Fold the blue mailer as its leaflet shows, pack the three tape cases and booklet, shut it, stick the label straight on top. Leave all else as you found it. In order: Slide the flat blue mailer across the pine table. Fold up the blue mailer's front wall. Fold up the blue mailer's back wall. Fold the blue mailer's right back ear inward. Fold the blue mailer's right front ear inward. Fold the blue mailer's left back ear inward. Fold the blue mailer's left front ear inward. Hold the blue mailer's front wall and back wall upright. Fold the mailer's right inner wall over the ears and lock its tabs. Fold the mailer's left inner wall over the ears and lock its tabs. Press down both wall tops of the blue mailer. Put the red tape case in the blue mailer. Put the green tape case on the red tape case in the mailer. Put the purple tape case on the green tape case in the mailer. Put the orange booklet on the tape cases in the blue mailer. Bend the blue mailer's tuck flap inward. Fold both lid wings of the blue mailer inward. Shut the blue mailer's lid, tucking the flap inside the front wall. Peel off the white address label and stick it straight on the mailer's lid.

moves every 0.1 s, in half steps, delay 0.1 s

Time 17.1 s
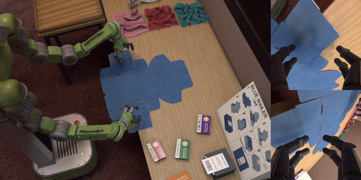C560 R464893437534559574484427566030t518477645i518523645m482523645r482477646e369870405 L449896543514599498559493580100t518558647i518442647m482442647r482558647e371860522

R411518454567492528500t500497502i500504502m500504502r500496502 L460522526506546520500
R418532461558490525500i500502501m500502501 L479528512503522510500
R432552478544490518500i500504502m500504502r500496502 L492532503
R444572499523494510500 L496536500
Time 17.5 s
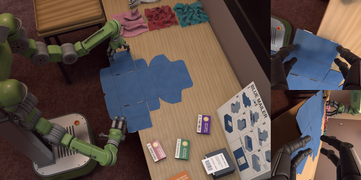C560 R443897427521519596500402519024t518480646i518520646m482520646r482480646e362873401 L440902549500600500583500555100t518558647i518442647m482442647r482558647e370861524

R455568530506494503500 L498528500
R464544568500488500500 L498514500
R472520587498484500500
R477508580498484500500
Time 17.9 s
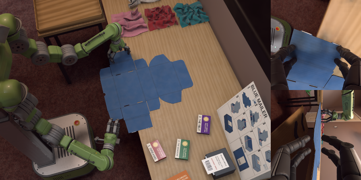C560 R435909434516513598502401513026t518479646i518521646m482521646r482479647e359875403 L440906549500600500583500556101t518558647i518442646m482442646r482558646e370862523

R482502570500488500500
R484498566500490500500
R487498553500490500500
R492498527
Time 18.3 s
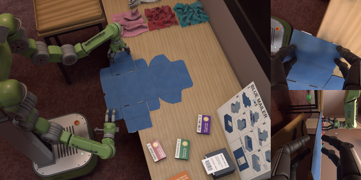C560 R430910452505514599501401514026t518479646i518521646m482521646r482479647e356876407 L440906549500600500583500556101t518558647i518442646m482442646r482558646e370862523

Lm500501500
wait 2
Li500501501m500501501r500501501
Rt500502500i500498500m500498500r500503500
Rt500505500i500495500m500495500r500505500
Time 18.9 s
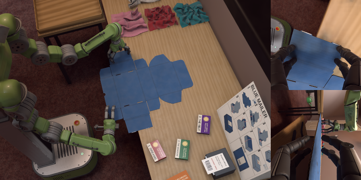C560 R430910454503514599500401514026t518479646i518521646m482521646r482479647e356876407 L440906549500600500583500556101t518558647i518442647m482442647r482558647e370862523

Rr500505500 Lr500502500
Rt500505500i500495500m500495500r500505500 Li500501500
Rt500505500i500495500m500495500r500505500 Lm500501500
Rt500505500i500495500m500495500r500505500
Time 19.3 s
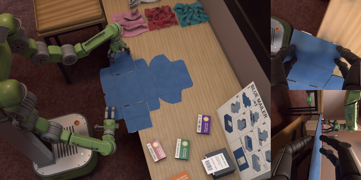C560 R430910454503514599500401514015t518485646i518516647m482516647r482485647e356876407 L440906549500600500583500556101t518558647i518442647m482442647r482558647e370862523

Rt500505500i500495500m500495500r500506500
Rt500505500i500495500m500495500r500506500
Rt500505500i500495500m500495500r500506500
Rt500505500i500495500m500495500r500506500
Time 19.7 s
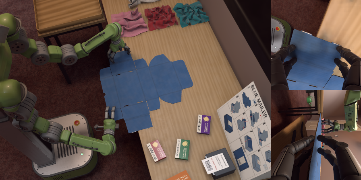C560 R430910454503514599500401514003t518491647i518510647m482510647r482491647e356876407 L440906549500600500583500556101t518558647i518442647m482442647r482558647e370862523

Rt500501500i500495500m500495500r500502500
Rt500502498i500496498m500496498r500505497 Lr500502499
Rt500507496i500490495m500490495r500511494 Lm500501500
Rt500512494i500486492m500486492r500518491
Rt500512495i500485492m500485492r500518491 Li500501500
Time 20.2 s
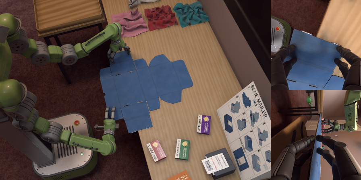C560 R430910454503514599500401514000t518493646i518507646m482507646r482493647e356876407 L440906549500600500583500556101t518558647i518442647m482442646r482558646e370862523

hold
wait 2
R500498500498502504500
R502484502497506530500 Lr500502501
R506468501493510561500
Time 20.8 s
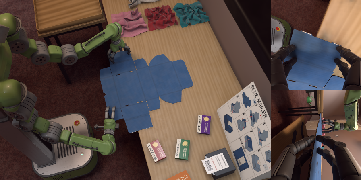C560 R430908454504515599510402515000t518493646i518507646m482508646r482494646e356876407 L440906549500600500583500556101t518558647i518442646m482442646r482558646e370862523

R510462503493512577500
R517462507493516581500i500487494m500483492r500514493
R521466508493518581500 Lr500502500
R525468508493518581500t500513494i500490496r500511494
